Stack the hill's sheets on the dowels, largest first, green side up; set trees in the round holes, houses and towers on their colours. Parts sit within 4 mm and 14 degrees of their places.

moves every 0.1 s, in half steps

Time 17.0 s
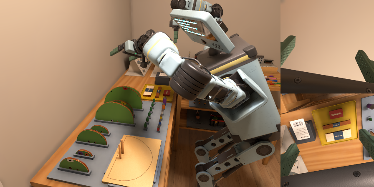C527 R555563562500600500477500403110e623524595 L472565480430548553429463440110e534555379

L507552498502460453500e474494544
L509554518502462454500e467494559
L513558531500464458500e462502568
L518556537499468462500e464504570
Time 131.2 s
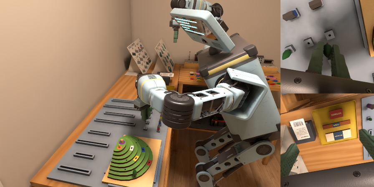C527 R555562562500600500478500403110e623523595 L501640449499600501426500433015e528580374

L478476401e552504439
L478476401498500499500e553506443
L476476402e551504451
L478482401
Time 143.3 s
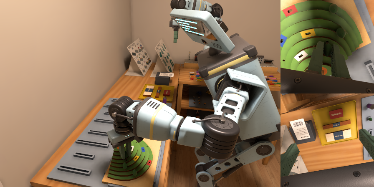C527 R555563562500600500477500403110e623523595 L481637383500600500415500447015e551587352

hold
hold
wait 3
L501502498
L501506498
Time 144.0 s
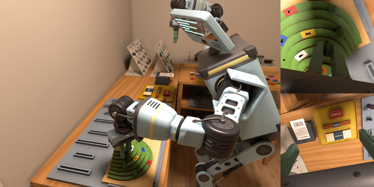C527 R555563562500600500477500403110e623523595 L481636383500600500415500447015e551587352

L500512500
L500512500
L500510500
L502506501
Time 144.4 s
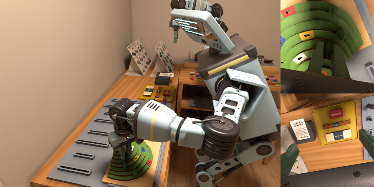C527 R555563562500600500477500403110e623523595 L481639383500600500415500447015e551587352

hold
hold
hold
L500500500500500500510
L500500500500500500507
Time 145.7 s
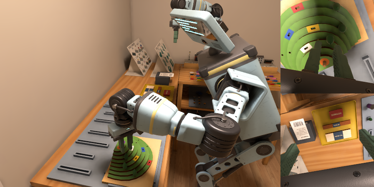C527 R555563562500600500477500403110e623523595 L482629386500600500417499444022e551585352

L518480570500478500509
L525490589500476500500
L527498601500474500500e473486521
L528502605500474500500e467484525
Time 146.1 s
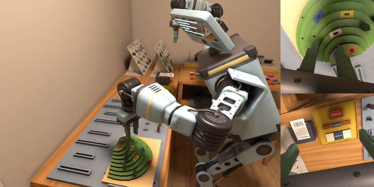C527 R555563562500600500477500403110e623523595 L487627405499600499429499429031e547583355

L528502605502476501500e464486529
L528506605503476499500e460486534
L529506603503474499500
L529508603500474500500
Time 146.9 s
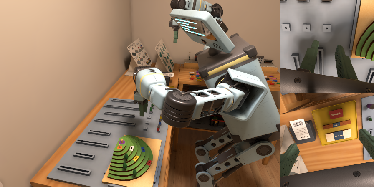C527 R555563562500600500477500403110e623524595 L500630451499600500459500409031e527578376

L529508603501476498500
L529510603502474501500
L529514603502474501500
L529518603500474500500e467490594
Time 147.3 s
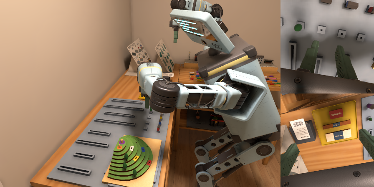C527 R555563561500600500477500403110e623524595 L506633473500600500477500403031e518576394

L524524591500474500500
L519532573502474501500
L513536546502480501500
L506530521500488500500
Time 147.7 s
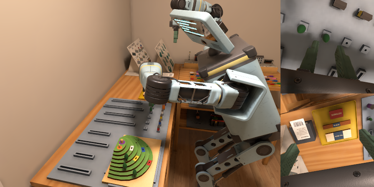C527 R555563562500600500477500403110e623524595 L510640487500600500493500400031e513577409

L500518506
L499508502
hold
L501500498
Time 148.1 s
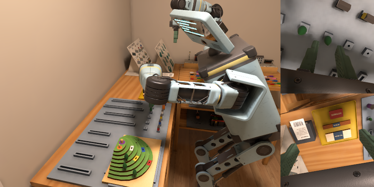C527 R555563562500600500477500403110e623524595 L510641487500600500494500400031e513578411

hold
L500506500
L502516501
L502528501
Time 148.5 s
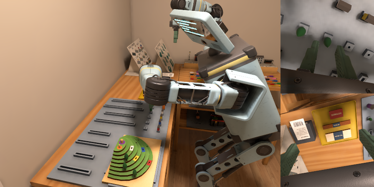C527 R555563562500600500477500403110e623524595 L510644487500600500494500400031e513579411

L503536499
L501534498
L500524500
L499512502
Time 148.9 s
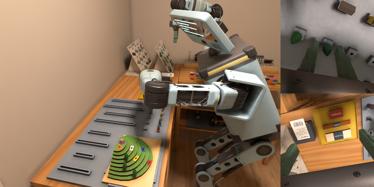C527 R555563562500600500477500403110e623524595 L511650487500600500494500400031e512583411

L500506500
hold
hold
L500500500502500501481
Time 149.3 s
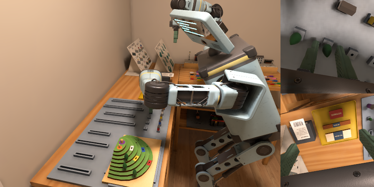C527 R555563562500600500477500403110e623524595 L511650487500600500494500400031e512583411

hold
hold
hold
L500494500
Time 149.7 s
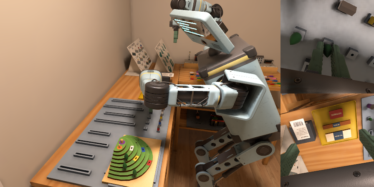C527 R555563562500600500477500403110e623524595 L511650487499600501494501400015e512583410

L500482500500500500496
L498472493e504476493
L496466480e506474481
L488466457
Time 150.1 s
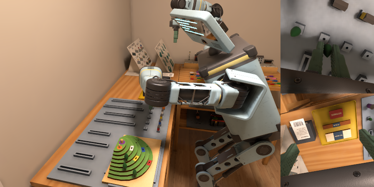C527 R555563562500600500478500403110e623523595 L510645485499600501494501400015e513579408

L482472430
L477472413
L475476404
L474480400498500499500e539492414
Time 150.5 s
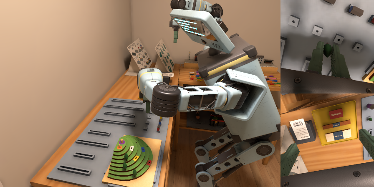C527 R555563562500600500477500403110e623524595 L505639465499600501494501400015e518579391

L474482402
L474482402
L474484400
L474484400
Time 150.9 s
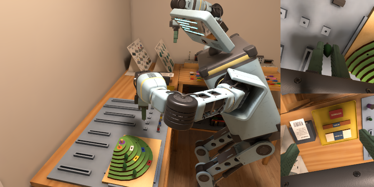C527 R555563562500600500477500403110e623523595 L499635443499600501494501400015e528579374

L474484400
L474484400e550504448
L473486399e548504454
L475494404e543508461
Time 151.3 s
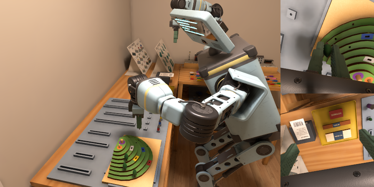C527 R555563562500600500477500403110e623524595 L493632422499600501494501400015e539581362

L478502416
L484512436
L490520464
L494524486
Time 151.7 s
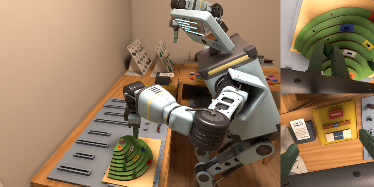C527 R555563561500600500477500403110e623523595 L490634410499600501494501400015e545583356

L497522497
L500516500
hold
hold
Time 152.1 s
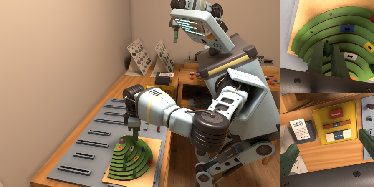C527 R555563562500600500477500403110e623523595 L490637410499600500494500400015e546585356

hold
L499502502
L500506500
L500510500
L500512500
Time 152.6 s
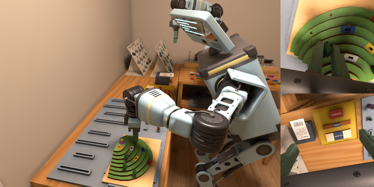C527 R555563562500600500477500403110e623523595 L490639410499600500494500400015e546585356

L500512500
L500512500
L500512500
L500508500
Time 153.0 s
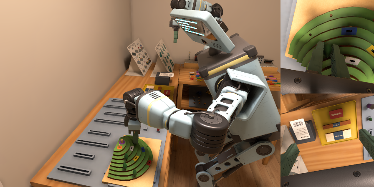C527 R555563562500600500477500403110e623523595 L490641410499600500494500400015e546586356

L500504500
hold
L500500500
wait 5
L500500500500500500510
L500500500500500500507
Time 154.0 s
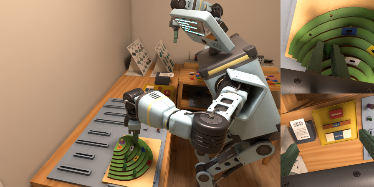C527 R555563562500600500477500403110e623523595 L490641410499600500494500400015e546586356

hold
L500492500
L500480500
L501464503
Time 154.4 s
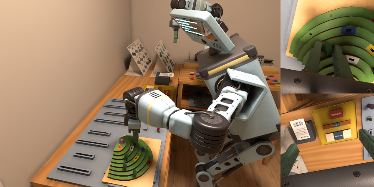C527 R555563562500600500477500403110e623523595 L490640410499600500494500400022e546585356

L501452504
L506456523
L511468545500500500509
L517482572
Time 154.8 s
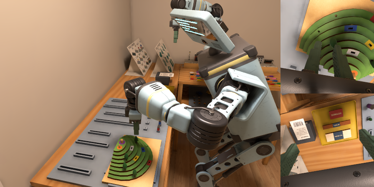C527 R555563561500600500477500403110e623523595 L491631415499600500494500400023e543583358

L522490591e459478538
L526498600
L525500602
L527506603
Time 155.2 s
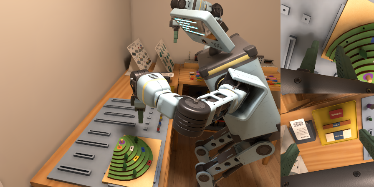C527 R555563562500600500477500403110e623523595 L497630435499600500494500400031e533579368

L527506603
L525506602e451486571
L525506602e455480576
L525508602
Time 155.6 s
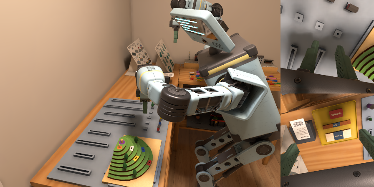C527 R555563562500600500477500403110e623523595 L502631458499600500494500400031e523576383

L526508600
L525506602
L527512601501500498500
L526514600e476496597
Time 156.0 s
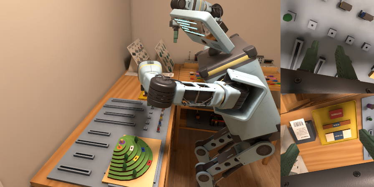C527 R555563562500600500477500403110e623524595 L508633480500600500494500400031e515575403

L526516598e482498597
L522524584e489504584
L517532566
L508530540
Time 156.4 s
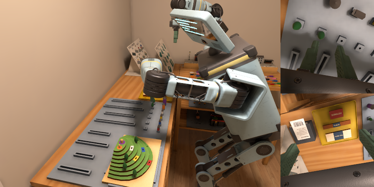C527 R555563562500600500477500403110e623523595 L513638498500600500494500400031e512576421

L503526518
L501516503
L500506500
hold
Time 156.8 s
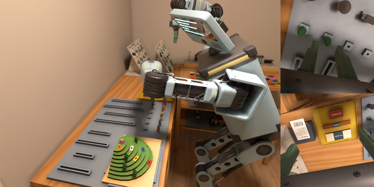C527 R555563562500600500477500403110e623524595 L514642500500600500494500400031e512578424

L500500500
hold
L500508500
L500516500
L500528500
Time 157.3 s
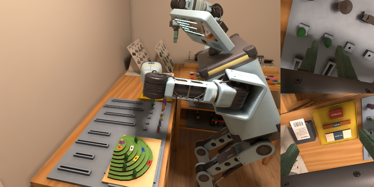C527 R555563562500600500477500403110e623524595 L514643500500600501494501400031e512579424

L500536500
L501534498
L500522500
L500510500
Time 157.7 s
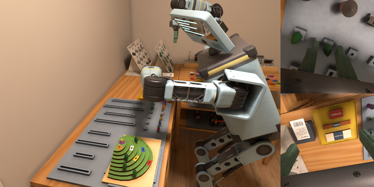C527 R555563562500600500477500403110e623524595 L514650500500600500494500400031e511583424

hold
L500500500
L500500500500500500481
hold
hold
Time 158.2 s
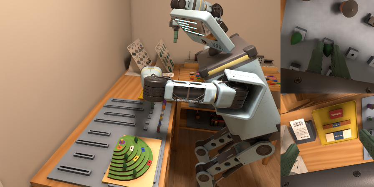C527 R555563562500600500477500403110e623524595 L514650500500600500494500400015e511583424

hold
L500496500
L500486500500500500496
L499476496
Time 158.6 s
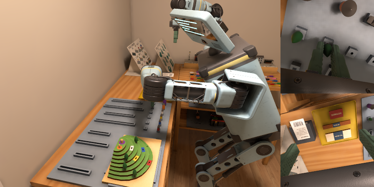C527 R555563562500600500477500403110e623524595 L514648500500600501494501400015e511583424

L499470483
L497470463e503474463
L492472437e507478437
L491478415e512490414
